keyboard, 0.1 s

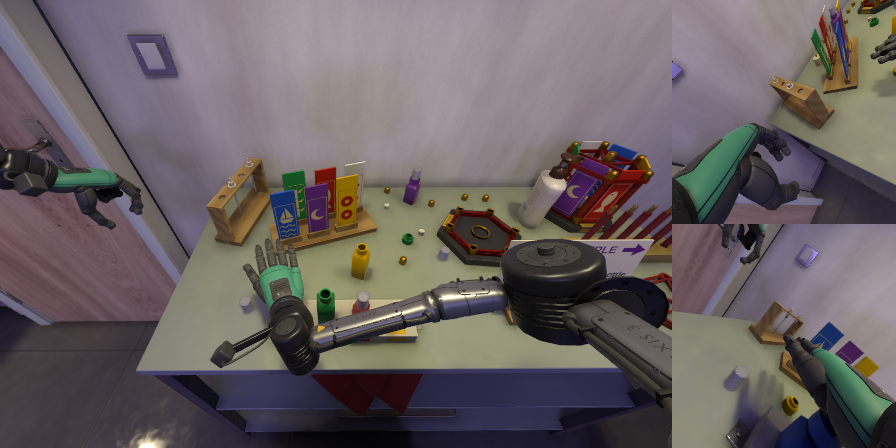R -132 513 320, -15 89 43, -31 -45 84, 30, tips 55 104 75, 27 143 97, 4 153 102, -18 145 98, -40 123 85. L -459 392 429, 0 100 1, -50 1 -86, 38, tips 15 -20 125, 23 -74 125, 6 -73 125, -10 -40 66, -21 -39 60. Base. Head 0 40. Camera 1361, 0 70 72, 100 0 0

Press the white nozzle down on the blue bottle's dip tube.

R> a1 r8 L> x1
